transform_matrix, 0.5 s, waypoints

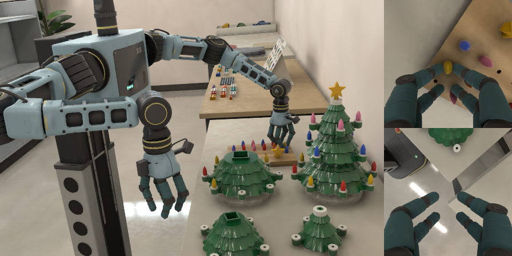R 346 -366 965, 0 0 -100, 87 -50 0, 26, tips 19 -21 131, 19 21 131, -19 21 131, -19 -21 131. L 505 418 802, 0 0 -100, -64 -77 0, 11, tips 18 13 131, 19 -14 132, -19 -14 131, -19 13 131. Base. Camera 679 -1049 1406, -33 88 -33, 94 32 -9
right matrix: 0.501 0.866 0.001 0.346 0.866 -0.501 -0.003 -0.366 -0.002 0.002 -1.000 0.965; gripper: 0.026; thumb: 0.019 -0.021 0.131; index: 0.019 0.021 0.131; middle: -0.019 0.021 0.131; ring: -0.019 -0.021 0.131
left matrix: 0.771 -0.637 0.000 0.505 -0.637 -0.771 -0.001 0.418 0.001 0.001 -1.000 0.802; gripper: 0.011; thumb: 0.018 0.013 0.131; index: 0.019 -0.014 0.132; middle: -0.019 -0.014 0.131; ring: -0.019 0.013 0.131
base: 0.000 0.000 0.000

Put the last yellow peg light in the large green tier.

right matrix: 0.501 0.866 0.001 0.346 0.866 -0.501 -0.003 -0.366 -0.003 0.002 -1.000 0.965; middle: -0.019 0.020 0.131; ring: -0.019 -0.020 0.131
left matrix: 0.777 -0.630 -0.001 0.505 -0.630 -0.777 -0.001 0.418 0.000 0.002 -1.000 0.824; gripper: 0.000; thumb: 0.018 0.004 0.127; index: 0.019 0.001 0.125; middle: -0.019 0.000 0.125; ring: -0.019 -0.001 0.125
